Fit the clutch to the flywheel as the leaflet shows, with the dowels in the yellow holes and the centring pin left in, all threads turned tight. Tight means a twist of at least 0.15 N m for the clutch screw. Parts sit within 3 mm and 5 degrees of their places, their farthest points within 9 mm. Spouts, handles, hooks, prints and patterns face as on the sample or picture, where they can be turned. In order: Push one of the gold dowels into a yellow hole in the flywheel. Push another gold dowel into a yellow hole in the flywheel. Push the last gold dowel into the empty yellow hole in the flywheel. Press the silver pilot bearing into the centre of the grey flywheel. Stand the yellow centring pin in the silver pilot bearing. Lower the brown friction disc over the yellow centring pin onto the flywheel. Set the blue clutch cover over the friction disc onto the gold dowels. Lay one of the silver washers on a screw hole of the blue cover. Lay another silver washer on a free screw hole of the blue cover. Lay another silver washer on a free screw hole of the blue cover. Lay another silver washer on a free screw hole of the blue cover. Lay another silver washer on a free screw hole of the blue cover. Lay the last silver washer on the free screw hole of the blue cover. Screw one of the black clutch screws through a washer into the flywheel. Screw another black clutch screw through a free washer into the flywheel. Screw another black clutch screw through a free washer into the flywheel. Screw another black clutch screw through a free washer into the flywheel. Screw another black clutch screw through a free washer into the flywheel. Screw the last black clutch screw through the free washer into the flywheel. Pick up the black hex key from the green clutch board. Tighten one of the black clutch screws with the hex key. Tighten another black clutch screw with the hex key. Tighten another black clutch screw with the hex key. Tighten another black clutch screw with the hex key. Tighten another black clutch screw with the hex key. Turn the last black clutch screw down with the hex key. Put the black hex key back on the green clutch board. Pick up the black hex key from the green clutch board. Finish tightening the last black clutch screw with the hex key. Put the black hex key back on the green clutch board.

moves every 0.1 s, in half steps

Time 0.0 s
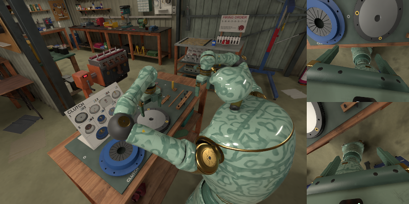C536 R572625450500600500577501564110e634591480 L489622407500600501576499565110e467582339

L502498499
R502496499 L502494499
R503486497e503484495 L502486499e508480494
R502472496e508468491 L502474496e514462491
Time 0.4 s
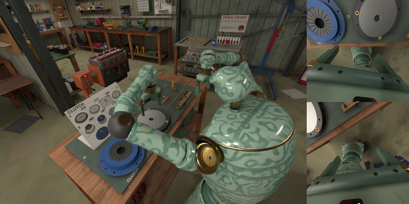C536 R572624450500600499577501564110e634590479 L489621407501600501576499565110e468580339

R502462496501500502500e508458488 L502462496501500502500e515452490
R503454497e508452485 L503454497e516446491
R502448499e508446485 L502446499e519442492
R500450500e506448485 L502450499e518446493
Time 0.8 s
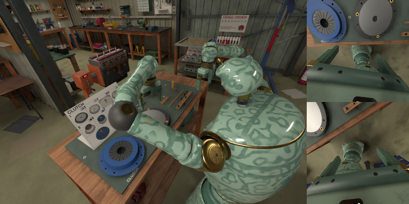C536 R572614450499600500577501564110e636579476 L490610407500600501576499565110e472568337

R502456499e505454488 L502456499e513454494
R502460499e507456489 L500460500e510458497
R500456500e505452488 L500456500e513454497
R500458500e504454489 L500458500e512456495
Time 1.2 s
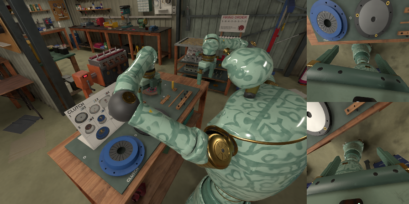C536 R572603450499600500577501564110e637568473 L490600407500600501576499565110e475558336

R500460500e504456489 L500460497e510458497
R500462500e505458490 L499462498e510458497
R500462497e504458492 L500462500e509458498
R500458500e502454490 L501458502e510456499
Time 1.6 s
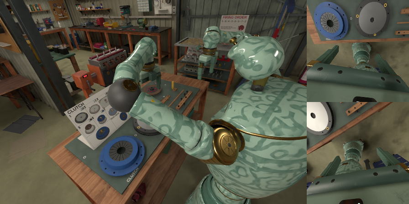C536 R572594450499600500577501564110e638559471 L490591407500600501576499565110e477548336

R500456500e504454489 L500456500e510456499
R500460500e504458492 L502462499e509460498
R500462500e504458492 L500464500e509460498
R500462500e504458492 L498462501e507460499
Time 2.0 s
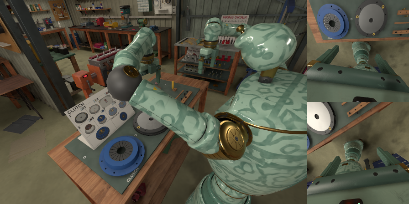C536 R572585450499600500577501564110e639549469 L490582407500600501576499565110e479539335

R500464500e502458493 L500464500e507460499
R500470500e502462496 L502470499e504462499
R500480500e500472497 L500480500e503474500
R500492500500500500500e500486497 Le501488502
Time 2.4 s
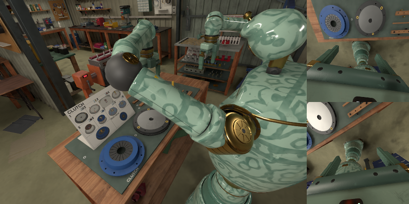C536 R572580450499600500577501564110e639541468 L490577407500600501576499565110e480531335

hold
hold
R500496500500500500500 L500496497500500500500
hold
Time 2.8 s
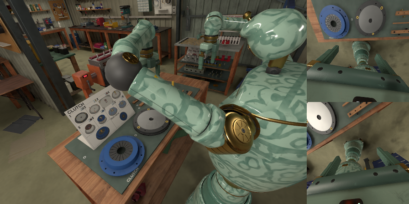C536 R571580450500600500577501564110e639541468 L489577407500600501576499565110e480531335

R502498499 L500498500
L500502500499502498500
L502510499500506497500
L502520496499510496500
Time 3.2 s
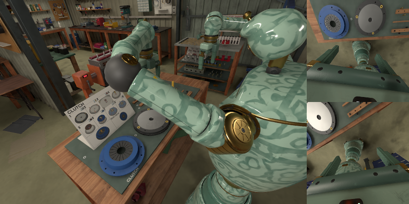C536 R572580450500600500577501564110e639541468 L489578407501600501577498563110e479532335

L504532492499516493500e479534500
L504542492501520492500e471550496
L502552487501524489500e468560493
L501560483502528487500e467568486
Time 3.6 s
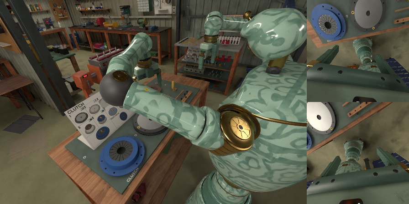C536 R572580450500600500577501564110e639540468 L490589405509600500587492549110e474542334

L500564479505530488500e466580479
L498568473505532488500e470584473
L496568467507530489500e474586467
L492570460509528492500e481590456
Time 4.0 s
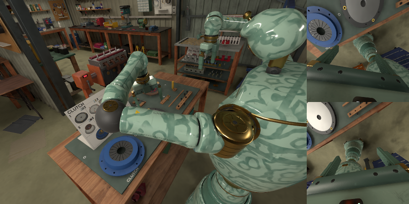C536 R572580450500600500577501564110e639540468 L489604399517598502595483526110e467560329

L487570453510528494500e486590443
L483566449510526497500e495580441
L481562443508522501500e501568433
L478558437507522505500e508560428
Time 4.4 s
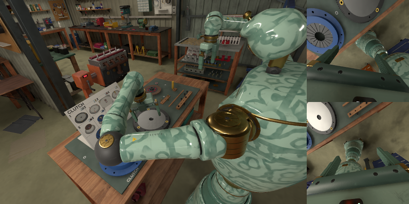C536 R572580450500600500577501564110e639540468 L484619387519598506598481507110e465578315

L477554433504520507500e513554432
L476546431502518509500e517540433
L477538433499516511500e517522433
L478532437499516514500e518514443
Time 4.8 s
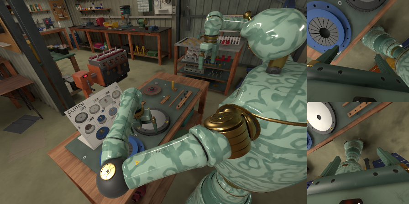C536 R572580450500600500577501564110e639540468 L479628374513599506599487494110e469587300

L481524443496516514500e517510449
L482518447495514512500e516506460
L485512458495512512500e512496464
L489508465495508510500e509496474
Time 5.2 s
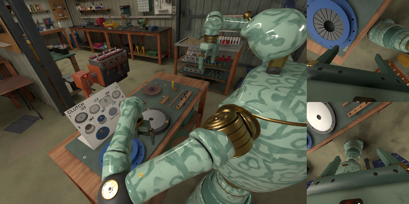C536 R572580450500600500577501564110e639541468 L475633362502600502598498483110e472588290

L492504475495506507500e507500484
L497502487498504504500
L500500494
hold
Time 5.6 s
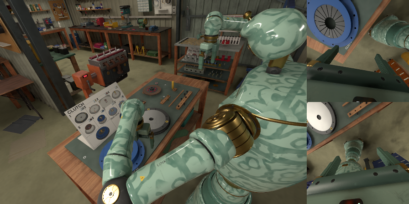C536 R572580450500600500577501564110e639540468 L474633359500600500598500481110e473587287

L500500500
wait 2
R500500497
R498502494497502503500
R494504490493504504500
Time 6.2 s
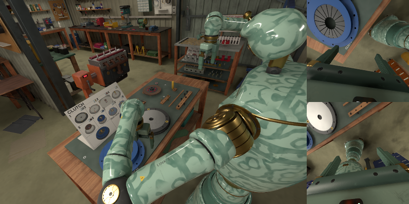C536 R571580449498600498577502563110e639541468 L474633359500600500598500481110e473587287

R489506483488506505500e500506503
R483508477485506507500e500506503
R478508471481510511500e502514506
R476508465476514512500e502520509
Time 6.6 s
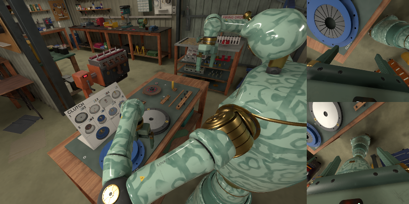C536 R567582445493599488580513558110e639543469 L474633359500600500598500481110e473587287

R474504459469516513500e502522509
R469500450463520512500e501526510
R464496444458526512500e501528510
R461486441449530511500e503530510
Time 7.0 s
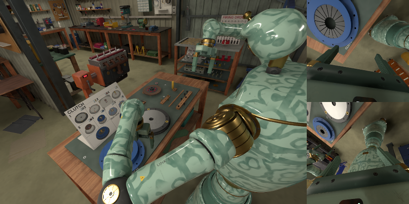C536 R559582433478589461586536535110e639548471 L474633359500600500598500481110e473587287

R460476440442534509500e506534510
R457464440434540506500e506538510
R454450445426544502500e508538509
R450436456419548497500e509536508
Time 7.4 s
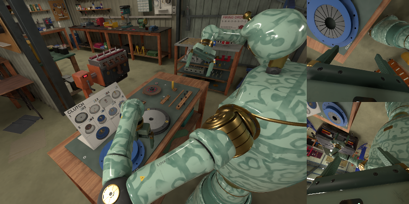C536 R549573421458560432588544485110e640555473 L474633359500600500598500481110e473587287

R450426472413550490500e509542508
R450418493405550483500e509546508
R446418517395552478500e512544505
R444422545390552472500e514544504 L500498500
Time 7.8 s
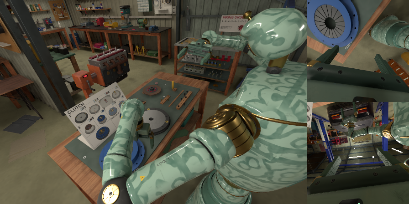C536 R537556421434513426575500433110e642564474 L474633359500600500598500481110e473587287

R447430574384550467500
R450450599378548464500
R454476620374548462500
R463506636371546459500
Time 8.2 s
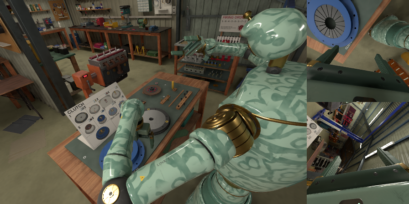C536 R527548444410479461539423450110e645573475 L474633359500600500598500481110e473587287

R473538645371546459500
R486572645373548461500
R503600636375548464500
R519626625380550463500
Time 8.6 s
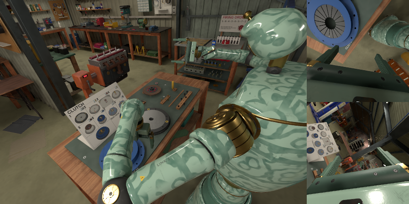C536 R525565475401494511510406533110e649583473 L474633359500600500598500481110e473587287

R538642607388552463500
R555654584395554463500
R570656561404554461500e524522491
R583652540412552461500e521522490
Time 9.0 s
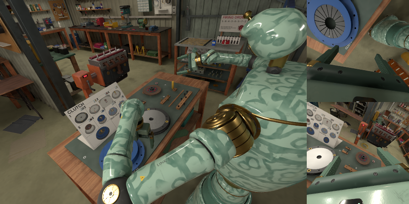C536 R539599492416540537515452587110e655589471 L474633359500600500598500481110e473587287

R592640519422550461500e521520490
R599628503431548459500e521516490
R602612487440544459500e518514490
R601596477447542459500e518516490
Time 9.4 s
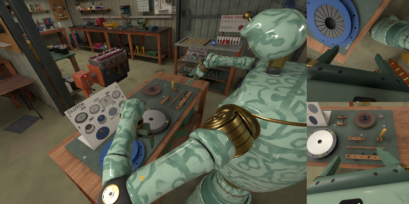C536 R560625491446578531540491591110e660593469 L474633359500600500598500481110e473587287

R598582470454538461500e514512491
R594566468461532463500e516508491
R588552468466526463500e515508493
R579540470472522466500e510506494
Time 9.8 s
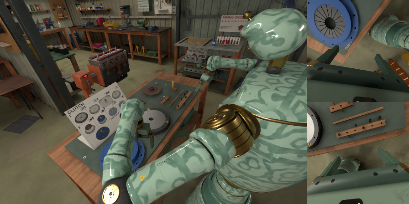C536 R580639484475596515559503580110e664595467 L474633359500600500598500481110e473587287

R571532472477520470500e510506494
R560524475481516474500e509506495
R552516477485512479500e509504495
R543510482489510483500e509502495
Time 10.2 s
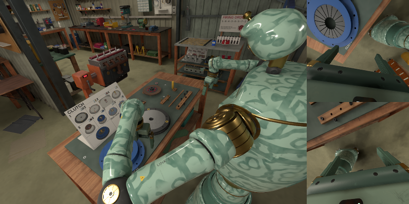C536 R593643478493600504569502573110e667596465 L474633359500600500598500481110e473587287

R534508487491508486500e505502496
R524506491494506490500e502502499
R513502494496502493500e500502500
R506500498
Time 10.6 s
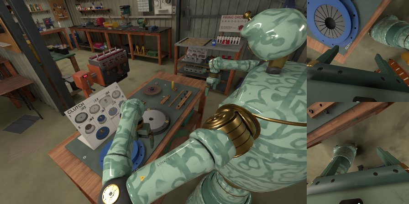C536 R597644477500600500571500570110e668596465 L474633359500600500598500481110e473587287

R502500499
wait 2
B500499501
B503496508
B507491519
